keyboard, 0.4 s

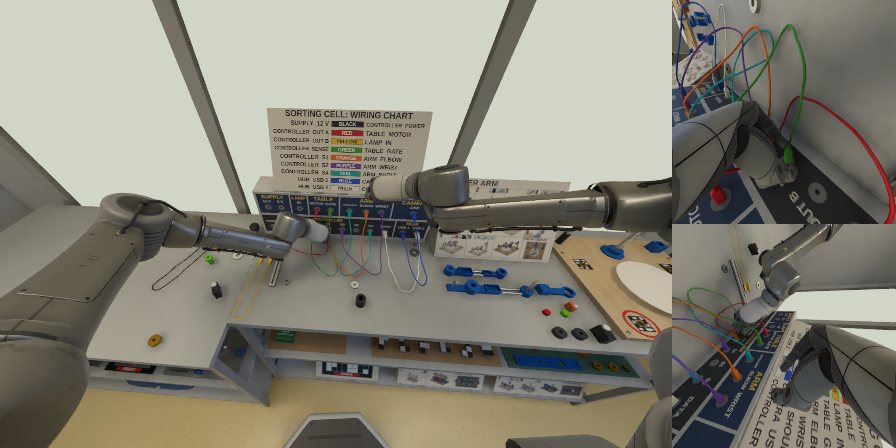R 130 410 547, 2 64 77, -100 -2 4, 16, tips 15 28 134, 16 74 136, 7 47 80, -11 43 71. L -84 635 615, -17 56 81, -90 -42 10, 18, tips 14 -26 134, 16 -73 135, 7 -47 80, -11 -43 72. Base. Camera 1499, 0 70 72, 100 0 0

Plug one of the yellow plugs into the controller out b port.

L> d8 r28 s32 k4 q2 j1 x2
